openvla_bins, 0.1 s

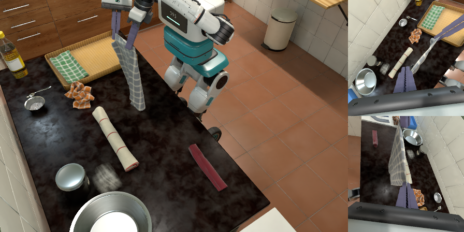R -267 -358 1322, -10 97 22, -95 -2 -32, 2. L -176 -278 1148, -37 67 64, 21 -61 76, 2. Base. Camera 1897, 0 -64 -77

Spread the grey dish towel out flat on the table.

121 120 124 133 121 125 0 124 129 132 136 121 122 0 128 128 128
